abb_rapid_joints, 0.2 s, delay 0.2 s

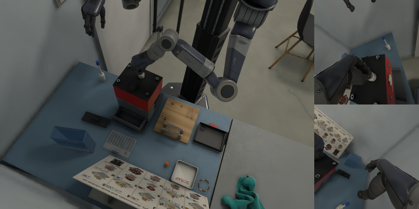R joints 69 46 -46 120 59 -89 -2, 460 -273 421, 24 9 -97, 91 33 26, 70, tips 15 4 124, 24 89 125, 7 89 125, -10 40 66, -21 39 59. L joints 20 48 -72 108 34 -82 26, 419 -48 292, -1 0 -100, -72 69 1, 0, tips 15 -43 124, 23 -52 125, 6 -50 125, -10 -40 64, -21 -39 58. Torso joints 728. Base. Camera 825 400 1068, -37 -31 -88, -68 73 4
T_ROB_R: MoveAbsJ [68.9,46.5,-46.3,120.1,59.0,-89.0,-1.9], vmax, fine, tool0;
T_ROB_R: g_MoveTo 70.5;
T_ROB_R: Set_thumb [15.2,3.8,124.4];
T_ROB_R: Set_index [23.9,89.2,125.3];
T_ROB_R: Set_middle [6.5,89.3,125.4];
T_ROB_R: Set_ring [-9.7,40.5,65.6];
T_ROB_R: Set_little [-21.4,38.8,59.3];
T_ROB_L: MoveAbsJ [19.7,47.9,-72.2,107.7,34.5,-81.8,26.1], vmax, fine, tool0;
T_ROB_L: g_MoveTo 0.0;
T_ROB_L: Set_thumb [15.4,-43.4,124.2];
T_ROB_L: Set_index [23.2,-51.9,125.2];
T_ROB_L: Set_middle [6.3,-50.2,125.4];
T_ROB_L: Set_ring [-9.8,-40.5,63.9];
T_ROB_L: Set_little [-20.9,-39.5,57.9];
Set_torso [728.0];
Set_base [0.0,0.0,0.0];

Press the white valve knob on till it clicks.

T_ROB_R: MoveAbsJ [68.8,46.5,-46.4,119.8,59.0,-88.9,-2.0], vmax, fine, tool0;
T_ROB_R: g_MoveTo 70.6;
T_ROB_R: Set_thumb [15.3,3.7,124.4];
T_ROB_R: Set_index [23.9,89.4,125.3];
T_ROB_R: Set_ring [-9.8,40.5,65.8];
T_ROB_R: Set_little [-21.2,38.8,59.3];
T_ROB_L: MoveAbsJ [20.3,46.5,-73.3,106.9,33.2,-80.3,25.5], vmax, fine, tool0;
T_ROB_L: Set_thumb [15.4,-49.1,122.2];
T_ROB_L: Set_index [23.1,-50.0,124.2];
T_ROB_L: Set_middle [6.3,-47.4,123.9];
T_ROB_L: Set_ring [-9.8,-40.5,61.0];
T_ROB_L: Set_little [-20.8,-39.5,55.1];
